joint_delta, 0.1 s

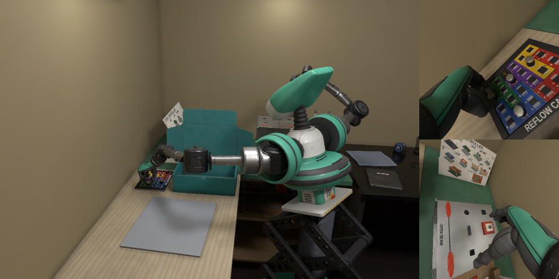R joints 60 99 -1 121 102 -92 30, 401 -356 357, 0 0 -100, 100 0 0, 96, tips 15 -12 123, 21 106 124, 4 106 125, -13 107 122, -28 104 102. L joints 106 50 -106 73 60 -52 63, 710 362 33, 5 1 -100, -91 -40 -4, 10, tips 15 -28 124, 16 -62 125, 7 -45 63, -10 -41 56, -22 -41 51. Torso joints 148. Base. Camera -586 1263 828, 65 -68 -34, -72 -70 1

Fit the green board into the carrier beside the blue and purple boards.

R502500498500500500500500 L514507508510508482489516t500511501i499487500m500501505r500501504l500502504 B500500500
